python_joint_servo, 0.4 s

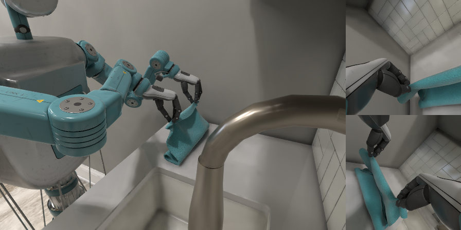R joints 85 2 -85 106 29 -97 87, 459 92 157, 25 4 -97, 96 15 25, 0, tips 16 37 125, 21 53 126, 6 52 126. L joints 33 28 -8 124 19 -95 24, 522 280 157, 25 2 -97, -97 -6 -25, 0, tips 15 -36 125, 21 -49 125, 5 -48 126. Torso joints 358. Base. Camera 583 -501 460, -18 88 -43, 98 19 -1
right.servo_j([1.480, 0.040, -1.491, 1.858, 0.511, -1.697, 1.524])
right.gripper.move(0.000)
right.move_thumb(0.016, 0.037, 0.125)
right.move_index(0.021, 0.053, 0.126)
right.move_middle(0.006, 0.052, 0.126)
left.servo_j([0.570, 0.497, -0.148, 2.165, 0.333, -1.651, 0.419])
left.gripper.move(0.000)
left.move_thumb(0.015, -0.036, 0.125)
left.move_index(0.021, -0.049, 0.125)
left.move_middle(0.005, -0.048, 0.126)
torso.move(0.358)
base.move(0.000, 0.000, 0.000)

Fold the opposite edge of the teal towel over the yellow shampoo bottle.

right.servo_j([1.373, -0.060, -1.589, 1.834, 0.559, -1.727, 1.638])
right.move_thumb(0.019, 0.070, 0.110)
right.move_index(0.019, 0.033, 0.116)
right.move_middle(0.004, 0.039, 0.119)
left.servo_j([0.303, 0.555, -0.042, 2.252, 0.414, -1.650, 0.413])
left.move_thumb(0.019, -0.068, 0.110)
left.move_index(0.019, -0.030, 0.116)
left.move_middle(0.005, -0.038, 0.120)
